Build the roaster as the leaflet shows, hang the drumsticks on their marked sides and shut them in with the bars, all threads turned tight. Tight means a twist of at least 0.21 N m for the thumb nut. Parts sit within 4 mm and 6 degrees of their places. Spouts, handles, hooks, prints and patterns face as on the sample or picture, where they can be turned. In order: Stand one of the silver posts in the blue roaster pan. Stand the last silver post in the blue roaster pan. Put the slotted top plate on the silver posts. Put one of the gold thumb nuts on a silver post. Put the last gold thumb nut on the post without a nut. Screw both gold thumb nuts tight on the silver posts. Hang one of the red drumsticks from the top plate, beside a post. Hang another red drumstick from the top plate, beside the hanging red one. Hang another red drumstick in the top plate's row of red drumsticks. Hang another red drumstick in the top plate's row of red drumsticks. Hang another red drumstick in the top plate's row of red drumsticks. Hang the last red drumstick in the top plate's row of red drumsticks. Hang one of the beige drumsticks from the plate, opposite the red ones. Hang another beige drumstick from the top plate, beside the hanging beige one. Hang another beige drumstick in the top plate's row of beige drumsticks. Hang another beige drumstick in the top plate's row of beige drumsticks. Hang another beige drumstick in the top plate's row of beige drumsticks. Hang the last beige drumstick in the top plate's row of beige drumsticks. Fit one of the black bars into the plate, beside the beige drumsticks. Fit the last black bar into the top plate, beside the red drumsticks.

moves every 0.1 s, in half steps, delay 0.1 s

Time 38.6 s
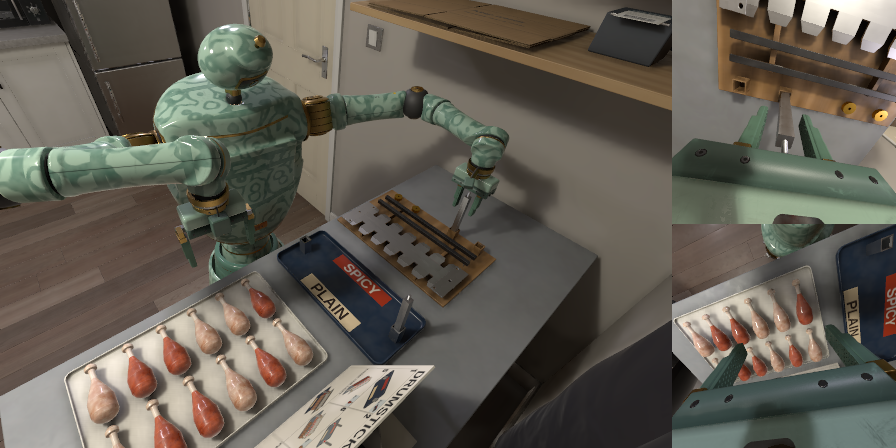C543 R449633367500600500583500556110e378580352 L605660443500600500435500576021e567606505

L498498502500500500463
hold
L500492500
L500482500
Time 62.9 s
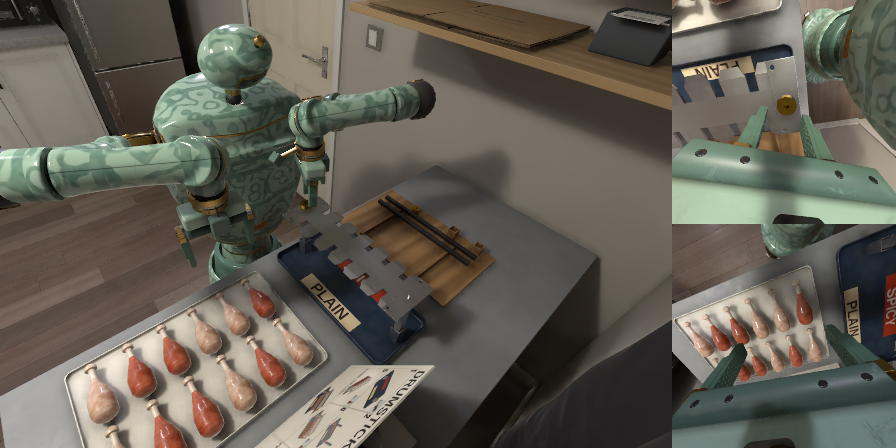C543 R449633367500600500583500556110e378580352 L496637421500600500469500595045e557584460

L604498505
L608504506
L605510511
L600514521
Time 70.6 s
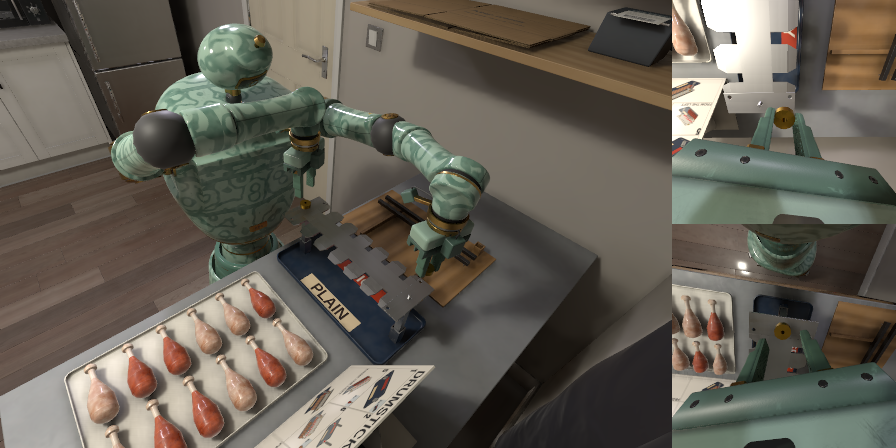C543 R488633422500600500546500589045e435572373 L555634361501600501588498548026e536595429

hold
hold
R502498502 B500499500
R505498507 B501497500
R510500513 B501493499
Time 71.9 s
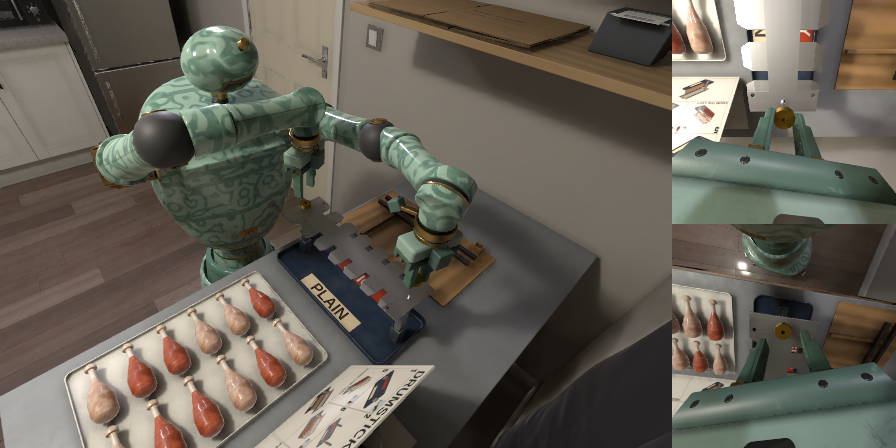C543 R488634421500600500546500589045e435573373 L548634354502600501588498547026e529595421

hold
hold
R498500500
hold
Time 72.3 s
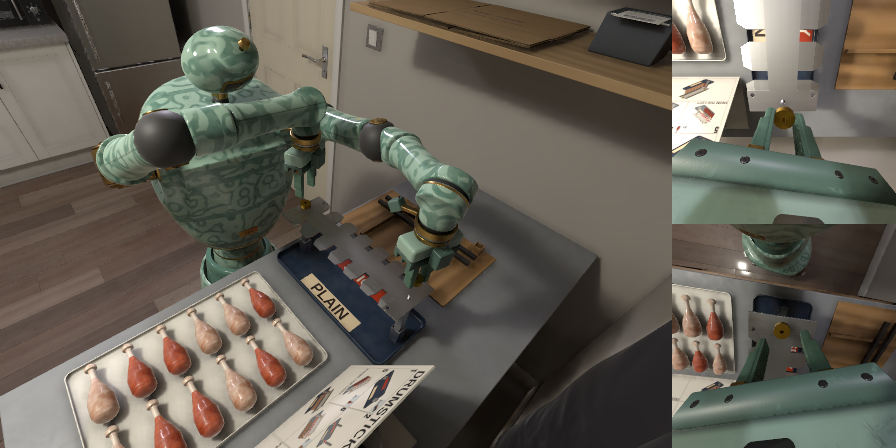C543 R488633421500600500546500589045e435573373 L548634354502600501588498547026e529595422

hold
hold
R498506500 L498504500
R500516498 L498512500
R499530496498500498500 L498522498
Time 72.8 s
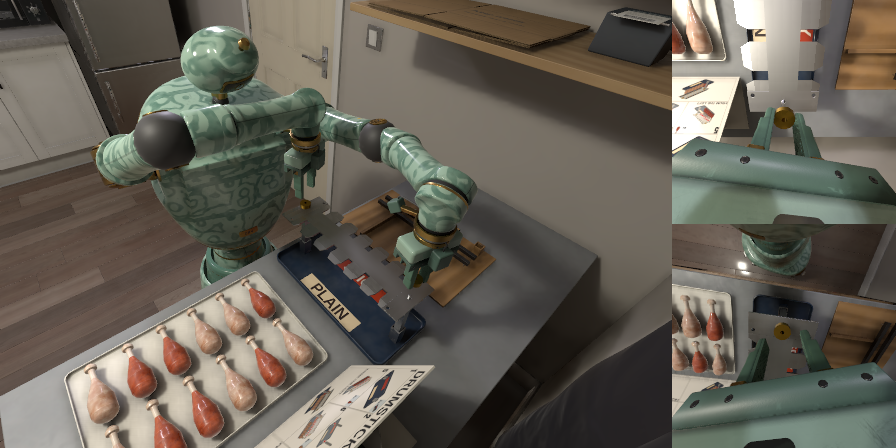C543 R488635421500600500546500589045e435574373 L548635354502600501588498547026e530595422

R499540496 L500530498
R500540498 L498532500
R500534500 L498530500
R500524500 L498526500
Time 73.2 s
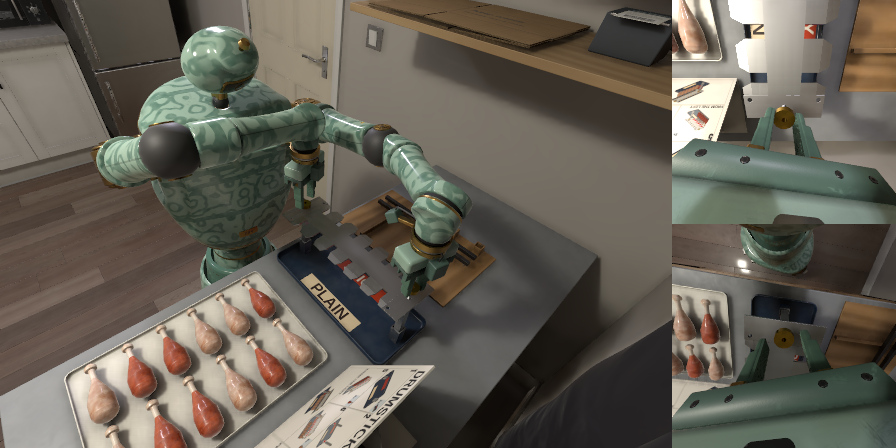C543 R488643420500600499546501589045e437578371 L548642353502600501588498547026e532599423

R498514500 L500520500
R498506500 L500512500
L498508502
hold
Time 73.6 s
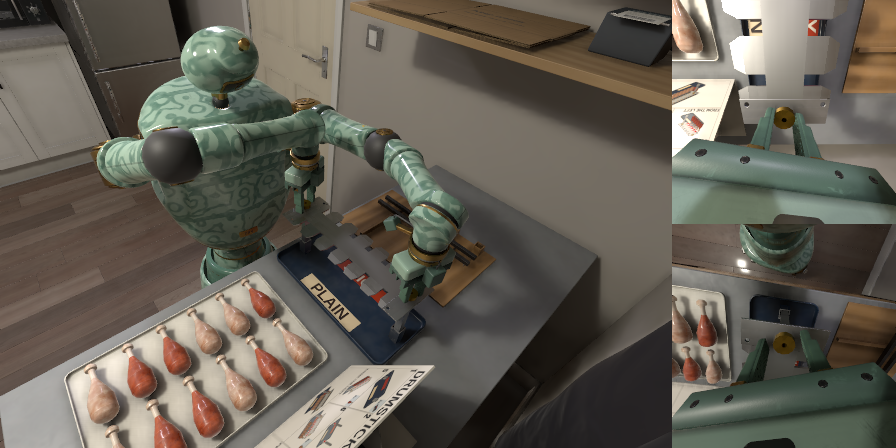C543 R488645420501600499546501589045e437579371 L548645353502600501588498547026e533601423

hold
L500502500
L500502500500500500500
hold
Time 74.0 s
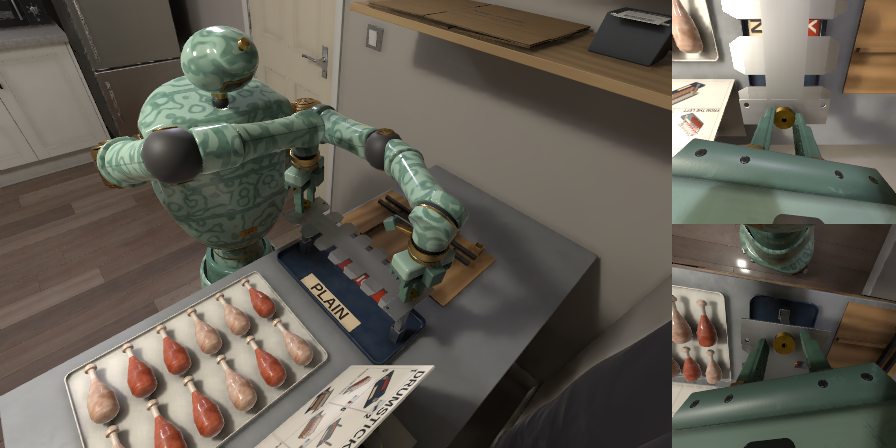C543 R488645420501600499546501589045e437579371 L548645353502600501588498547026e534601423

R500498502500500500460
R500498502500500500460
R500500500500500500474
hold
R500500500500506500500 L498502500500508500500
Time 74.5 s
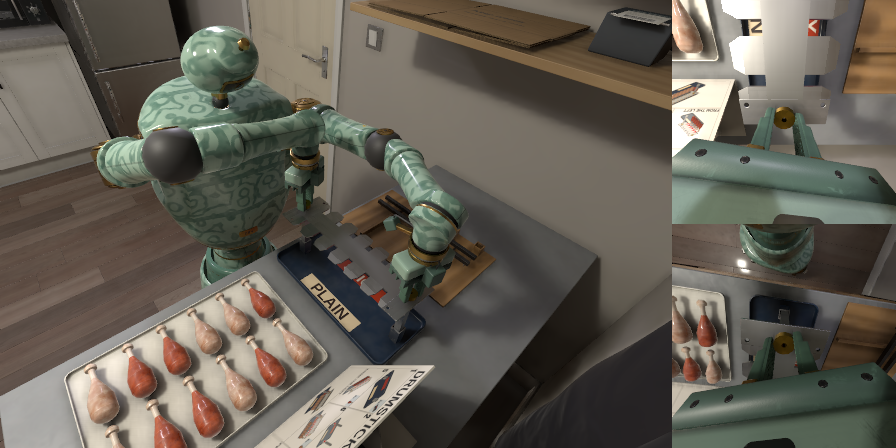C543 R488645420500600499546501589026e438579371 L548645353501600501588498547026e534601423

R500500500500546500500 L498502500500550500500
R500502500500588500500 L500502500500594500500
R500502500500608500500 L500502500500616500500
R500502500500614498500 L498502500500622500500
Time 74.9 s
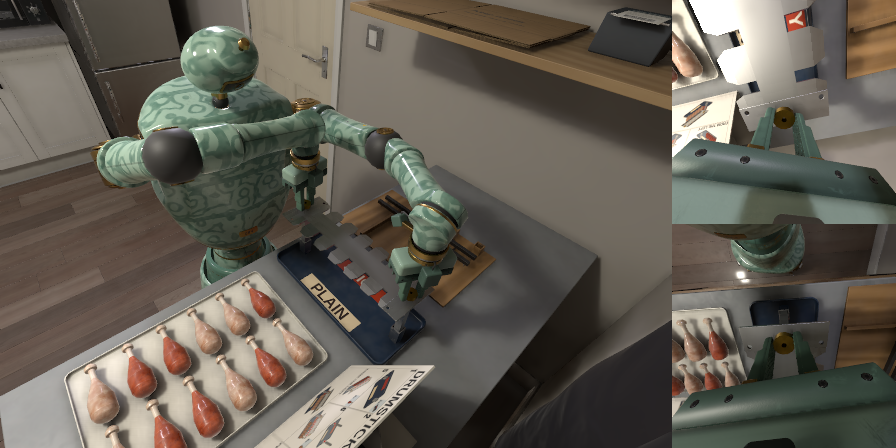C543 R488645420500600499585500553026e438579371 L548645353501600501600499493026e534600423

R500502500500614498500 L500502500500624500500
R500502500500614500500 L500502500500624500500
R500502500500614500500 L500502500500622500500
R500502500500614500500 L500502500500622498500
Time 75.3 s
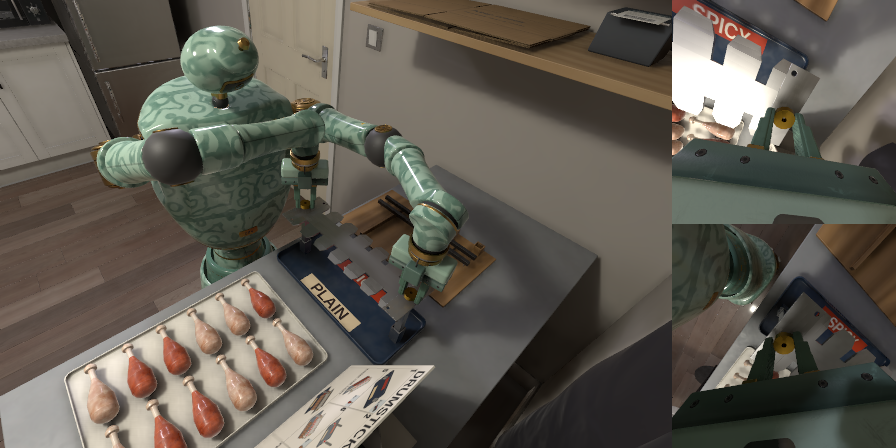C543 R488645420500600499599500483026e438579371 L548645353501600501566500425026e533599423

R500502500500614498500e501510494 L500502500500622498500
R500502500500614498500 L500502500500624500500
R500502500500614500500 L500502500500624500500
R500502500500614500500 L500502500500624500500
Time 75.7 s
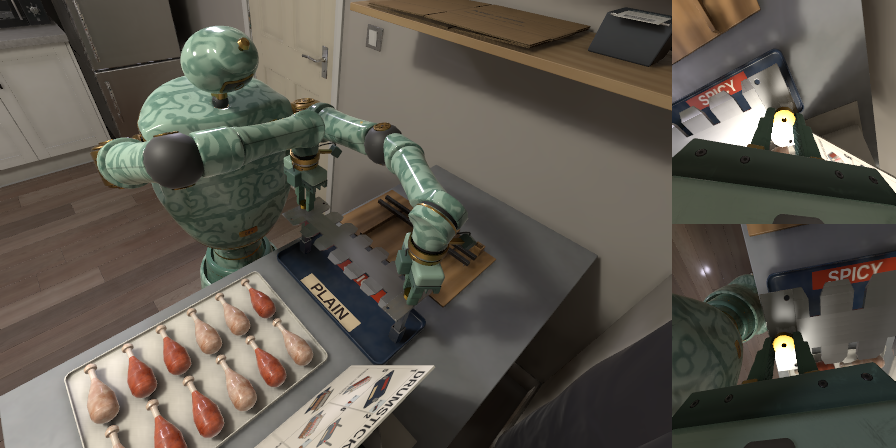C543 R488645420501600499554499416026e438581370 L548645353501600501483501401026e533598423

R500502500500614500500 L500502500500622498500
R500502500500614500500 L500504500500622498500
R500502500500614500500 L500504500500624500500
R500502502500612500500 L500504500500624500500
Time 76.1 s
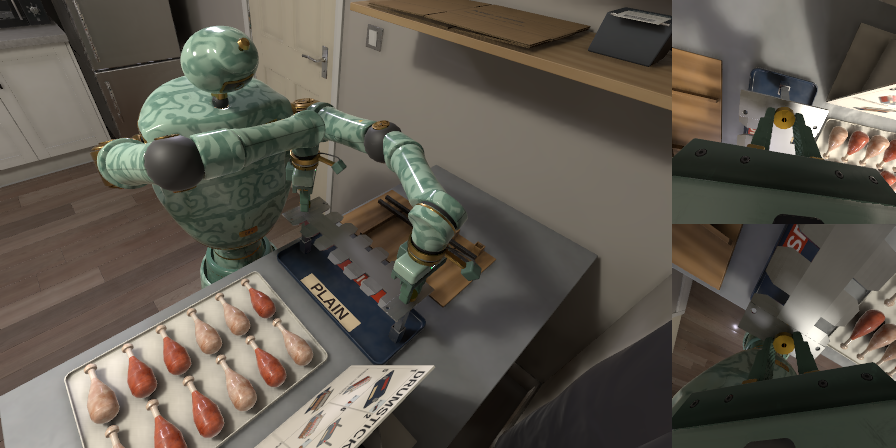C543 R488646420500600499474500404026e438582369 L548645354501600501413502451026e533596424

R500502500500614500500e503512495 L500504498500624500500
R500502500500614500500 L500504498500622500500
R500502500500614500500 L500504500500622500500
R500502500500614500500 L500504500500622500500
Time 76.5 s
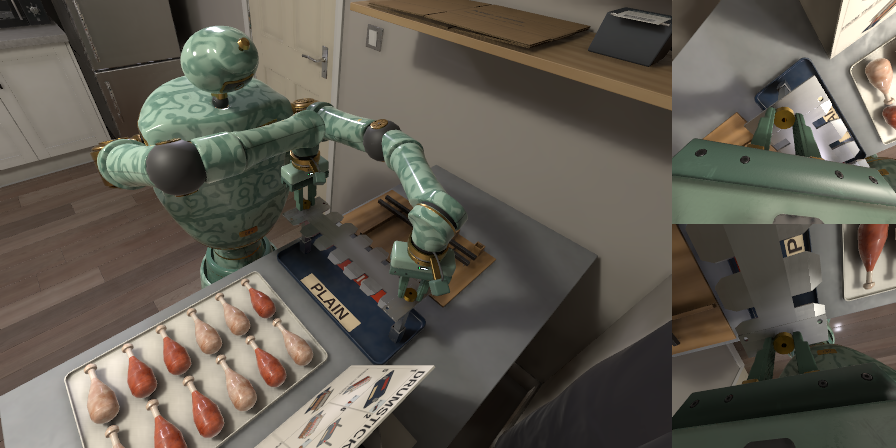C543 R488646420500600499411500455026e439584369 L548645353502600501407501537026e532596424

R500502502500614500500 L500504500500622500500
R500502500500612500500 L500504500500622500500
R500502500500614500500e505518495 L500504500500624500500
R500502500500610500500 L500504500500618500500
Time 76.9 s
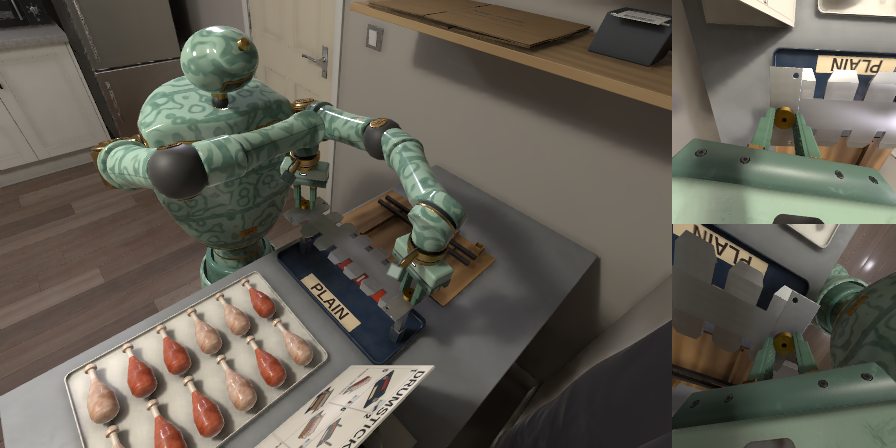C543 R488646420500600499406501535026e439586368 L548645354502600501470500595026e532595424

R500502500500590500500 L500504498500598502500
R500502502500566500500 L500504498500574502500
R500502502498554500500e509536493 L498504500500562500500
R500502500498550500500e524602486 L498504500500558500500
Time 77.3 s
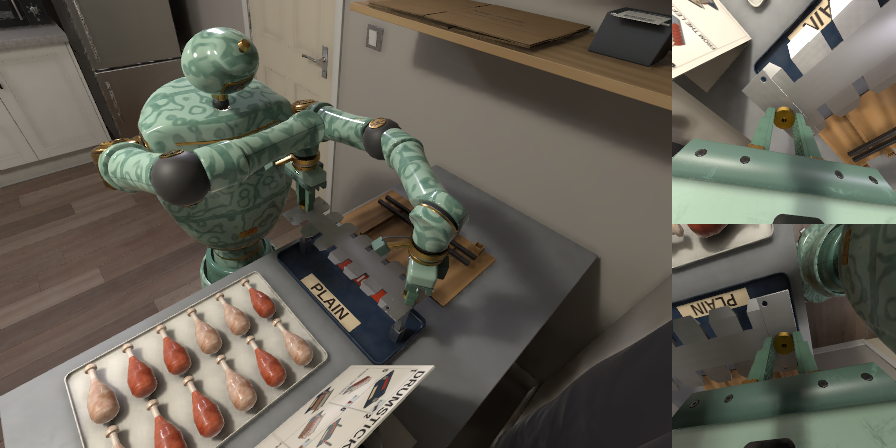C543 R488646420500600499448501585026e440590367 L548645353502600501540499592026e532594423

R500500500500536500500e525604492 L500504500500538500500
R500500500502518500500 L500504500500516500500
hold
L498504500
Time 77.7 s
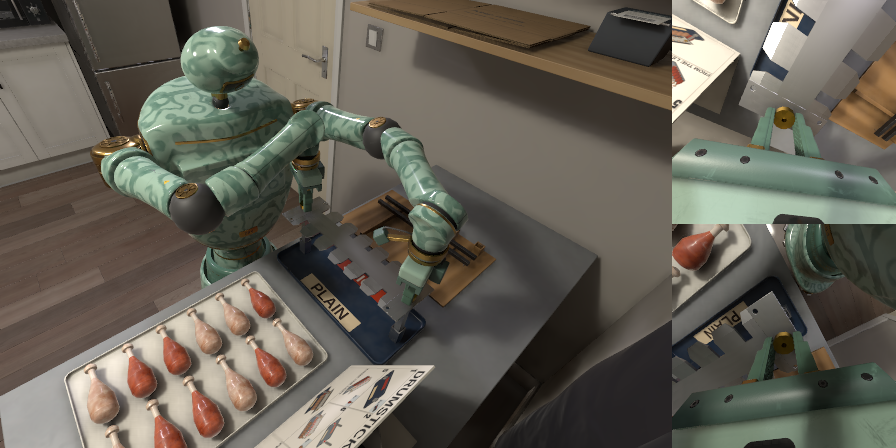C543 R488646420500600499463501593026e443603366 L548645353502600501555499584026e532594424

R500500500500498500510 L498504500500500500510
hold
hold
hold
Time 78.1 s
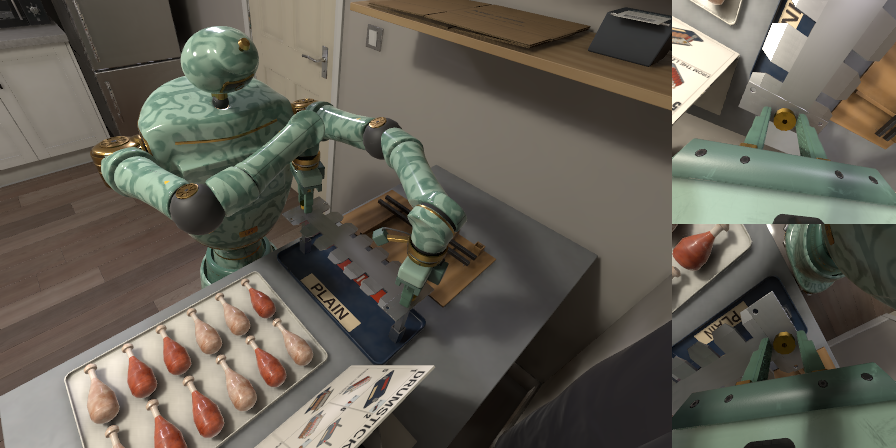C543 R488646420500600499462501593036e443603366 L548646353501600501555498584036e532595424

R498500502502498498500 L500498500500498500500
R500500502500462500500 L500498500500462500500
R500498500500418500500 L500498500500418500500
R500498502500392500500 L498496502500392500500
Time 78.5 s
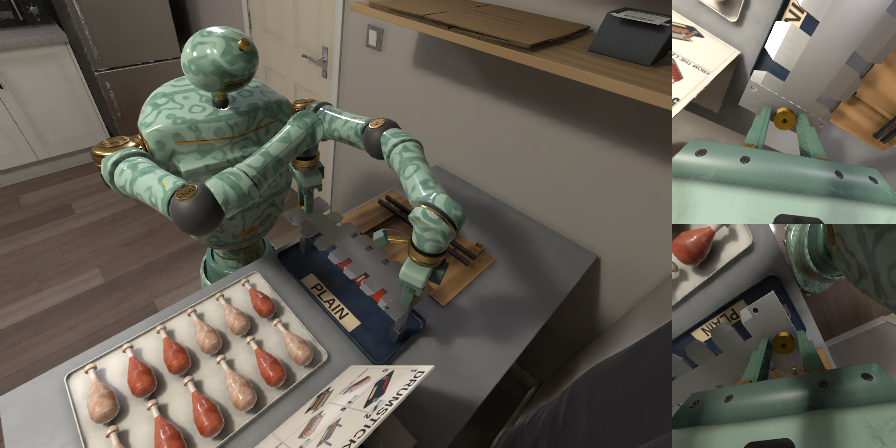C543 R488646420500600499446501584036e443601366 L548646353501600501538499593036e532595423

R498498502500386500500 L498498502500386500500
R498498500500384500500 L498498500500384500500
R498498500500384500500 L500498500500384500500
R498500500500386500500 L498498500500386500500
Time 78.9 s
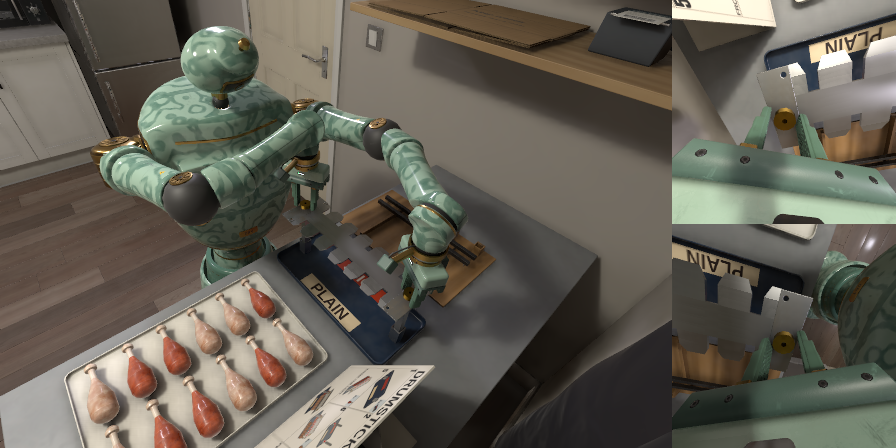C543 R488646420501600499401501516036e441595366 L548646353501600501457499590036e532595423

R500500500500386500500e496484503 L498500500500384498500
R500500500498386500500 L500500502500384498500e507510503
R500500502498386500500 L500498500498386500500
R498498502500384500500 L500500502498386500500
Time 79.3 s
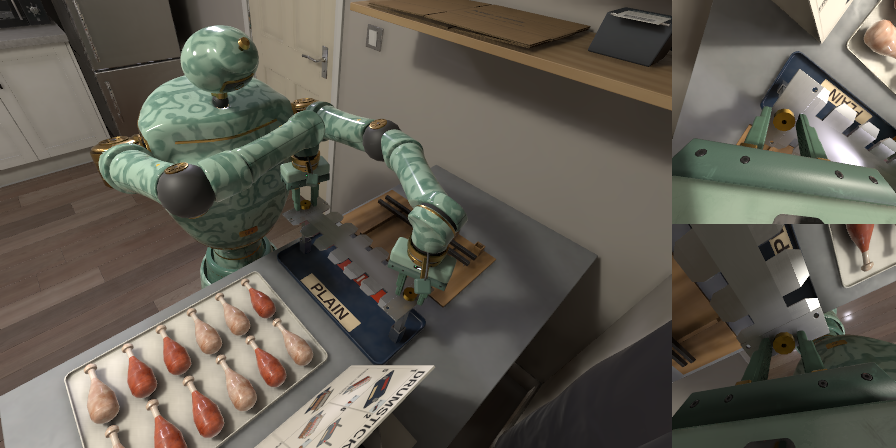C543 R488646420501600499430499429036e441591367 L548646353501600501401501517036e533597423

R498498502500384500500 L500498502500386500500
R498498500500386500500 L498498500500386500500
R500500500500386500500 L498498500500384500500
R500500500500386500500 L498500500500384500500
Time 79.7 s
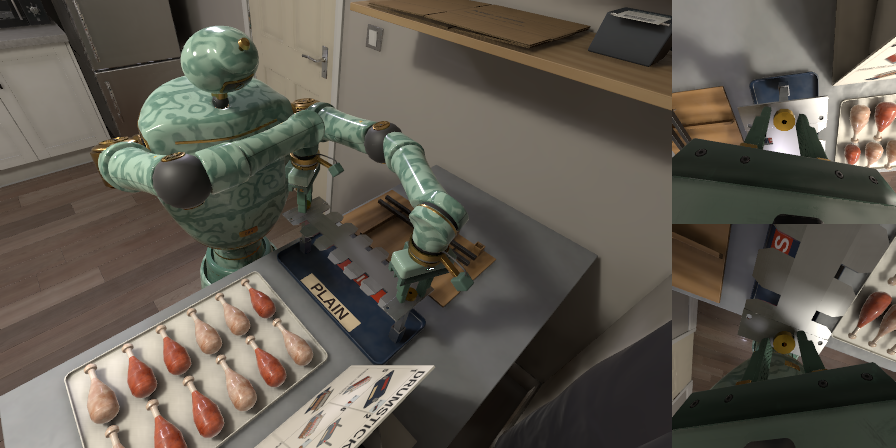C543 R488646420501600499496499400036e440587368 L548645353501600501416501446036e533597424

R500500502500384500500 L500500502500384500500
R498498502500384502500e498496500 L498498500500386500500
R498498500500386500500 L498498500500386500500
R500500500500386500500 L500500500500386500500
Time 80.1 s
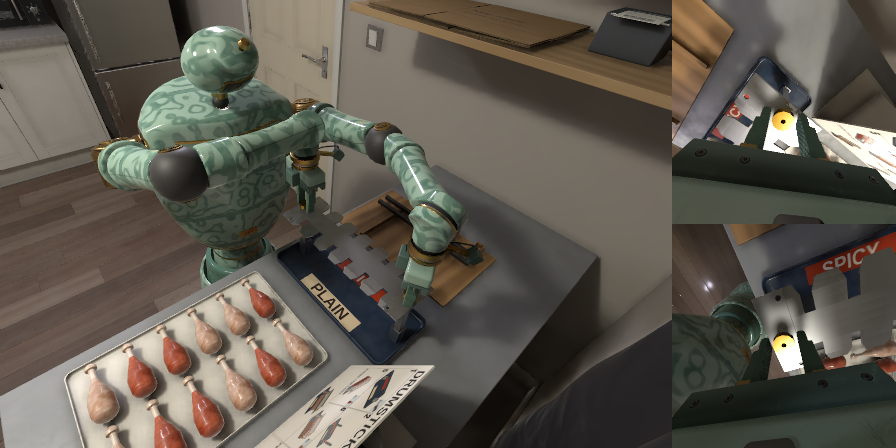C543 R488646421500600499572499431036e439586368 L548646353501600501485501401036e533598423

R500500500498386500500 L500498502500386500500
R498500502498384500500 L500498502500384500500
R498498502500386500500 L498498502500386500500
R500498500500384502500 L498500500500384500500
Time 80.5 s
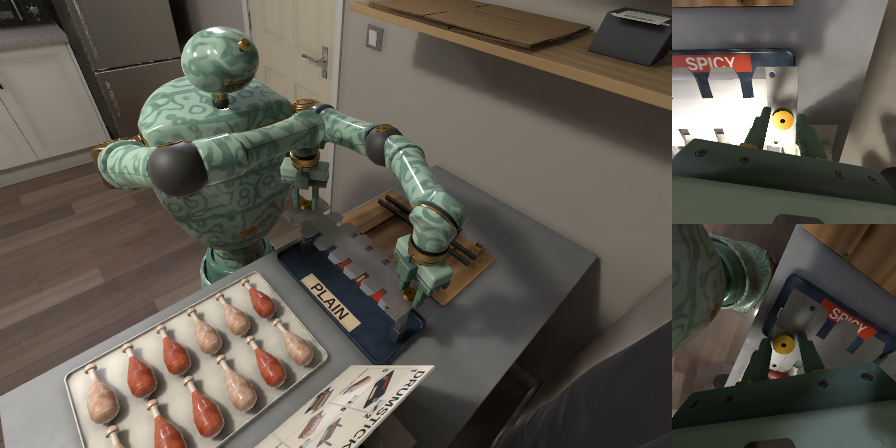C543 R488646421501600499600499508036e439583369 L548645353501600501564500423036e534599423

R500500500500386502500 L498500500500384500500
R500500502500386500500 L500498502500386500500
R498498502500388500500 L498498502500390500500
R498498500500422500500 L498498500500422500500
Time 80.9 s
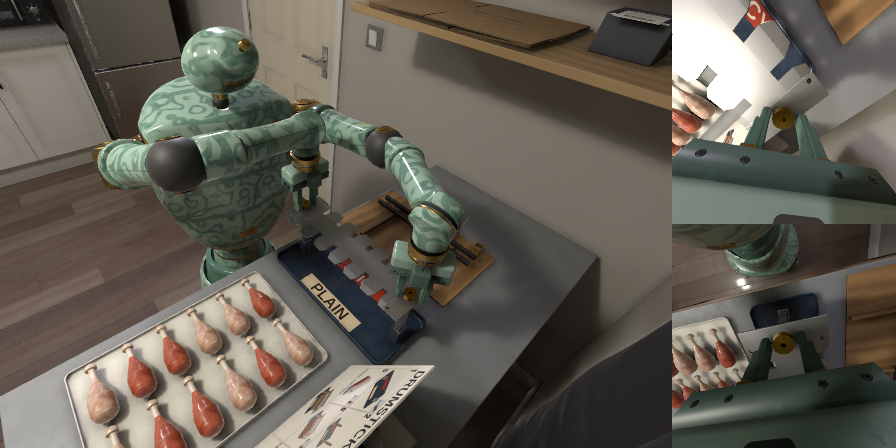C543 R488646420501600499560500580036e438581370 L548646353502600501600498496036e534600423

R498500500500468500500 L500500500500468500500
hold
hold
R500498502500500500464 L498498502500500500464
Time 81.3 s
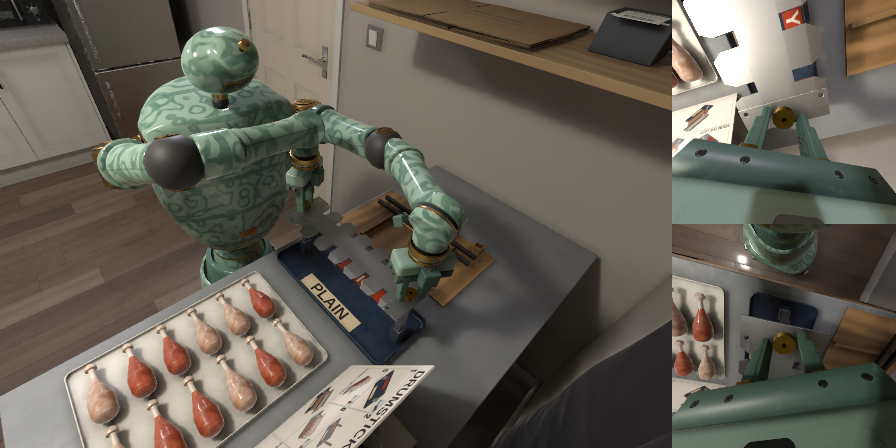C543 R488646420501600499539501592036e438581370 L548646353501600501598498520036e533600423

hold
hold
hold
R500498500500504500500 L498498500500504500500
R500500500500538500500 L498498500500538500500
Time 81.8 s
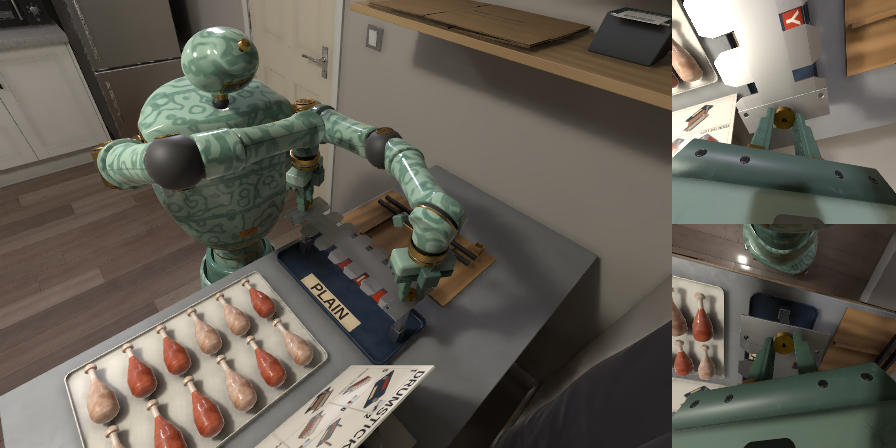C543 R488646420500600499540501592026e438581370 L548646353501600501598498520026e534600423

R498500500500582500500 L498498500500582500500
R498500502500608498500e501510494 L500500502500608500500
R498500502500616498500 L500500502500616500500
R500500500500614500500 L500500502500614500500
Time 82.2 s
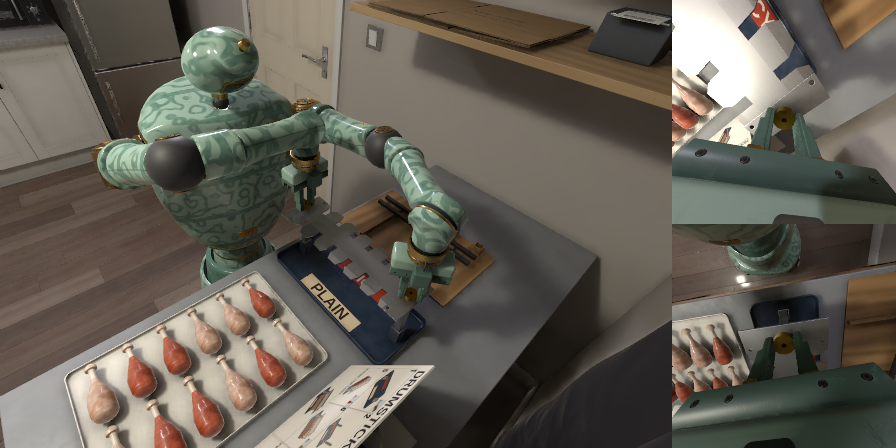C543 R488646420501600499585500553026e439582369 L548646353502600501592499461026e533599423

R500500500500614500500 L500500500500616500500
R500500500500616500500 L500500500500616500500
R500500500500616498500 L500500500500614500500
R500500500500616498500e503518491 L500500502500616500500
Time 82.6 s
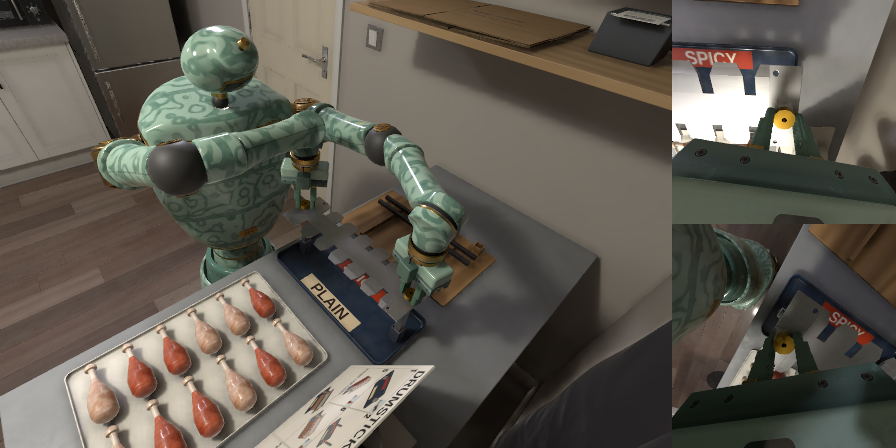C543 R488646420500600499596500472026e439584369 L548646353501600501532500405026e533598423

R500500500500616498500 L500500500500616500500
R500500500500614498500 L500500500500616500500
R500500502500614498500 L500500500500616498500
R500500500500616498500 L500500500500616498500
